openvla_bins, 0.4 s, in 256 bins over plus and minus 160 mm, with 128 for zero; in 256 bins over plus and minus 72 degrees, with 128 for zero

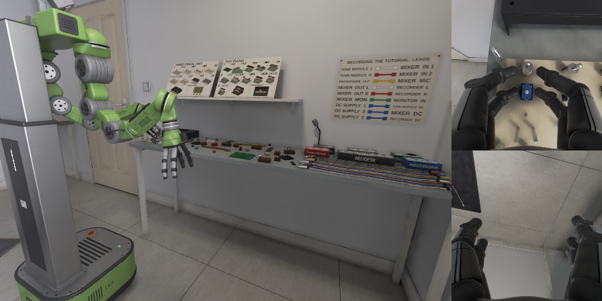R -177 72 794, 16 98 15, 23 -18 96, 126, tips 18 -74 147, 18 74 147, -18 74 147, -18 -74 147. L -543 -124 1631, 25 65 72, 90 12 -42, 25, tips 18 21 146, 18 -21 146, -18 -20 146, -18 20 147. Base. Camera 1107, 2 -97 -24

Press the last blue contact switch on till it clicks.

128 128 128 128 128 128 255 128 128 128 128 128 128 128 128 128 128 128 128 128 117 124 128 128 128 52 128 128 128 128 128 128 128 127 128 128 128 128 128 128 128
